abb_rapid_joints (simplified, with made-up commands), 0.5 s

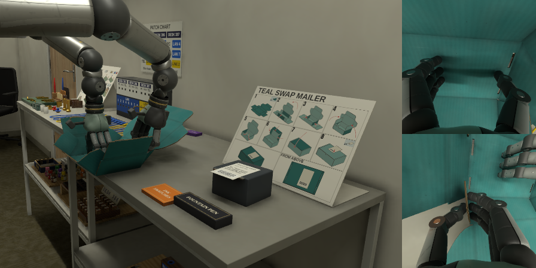R joints 96 16 -115 60 -71 33 35, 613 -113 66, -19 22 -96, -17 95 25, 0, tips 0 -11 145, 23 5 146, 0 5 147, -23 6 147. L joints 96 12 -115 92 -65 5 79, 517 38 19, 1 -1 -100, 0 100 -1, 99, tips 0 59 145, 23 -58 146, 0 -57 147, -23 -57 146. Torso joints 752. Base. Camera 82 -1060 367, 61 76 -22, 78 -62 4
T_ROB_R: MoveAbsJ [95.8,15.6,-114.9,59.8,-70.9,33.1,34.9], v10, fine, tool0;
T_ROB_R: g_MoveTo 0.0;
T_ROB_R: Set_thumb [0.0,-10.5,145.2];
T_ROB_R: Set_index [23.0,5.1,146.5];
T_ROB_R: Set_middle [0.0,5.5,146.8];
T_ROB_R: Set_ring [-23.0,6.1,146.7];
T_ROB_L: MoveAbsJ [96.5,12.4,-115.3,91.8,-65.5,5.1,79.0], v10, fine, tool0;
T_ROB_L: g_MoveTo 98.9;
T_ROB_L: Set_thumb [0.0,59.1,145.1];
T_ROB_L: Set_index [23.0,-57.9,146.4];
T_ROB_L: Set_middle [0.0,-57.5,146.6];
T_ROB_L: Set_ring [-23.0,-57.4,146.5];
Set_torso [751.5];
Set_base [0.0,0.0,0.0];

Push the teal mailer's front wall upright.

T_ROB_R: MoveAbsJ [96.7,26.7,-107.9,91.8,-66.0,-0.2,62.4], v300, fine, tool0;
T_ROB_R: Set_thumb [0.0,17.5,126.2];
T_ROB_R: Set_index [23.0,-11.3,138.0];
T_ROB_R: Set_middle [0.0,-11.5,137.8];
T_ROB_R: Set_ring [-23.0,-11.2,138.2];
T_ROB_L: MoveAbsJ [95.3,12.0,-116.2,91.5,-64.9,4.3,78.7], v20, fine, tool0;
T_ROB_L: g_MoveTo 84.4;
T_ROB_L: Set_thumb [0.0,54.1,145.1];
T_ROB_L: Set_index [23.0,-54.8,147.5];
T_ROB_L: Set_middle [0.0,-55.0,146.8];
T_ROB_L: Set_ring [-23.0,-57.0,146.6];
Set_torso [750.4];
Set_base [0.2,0.0,0.0];
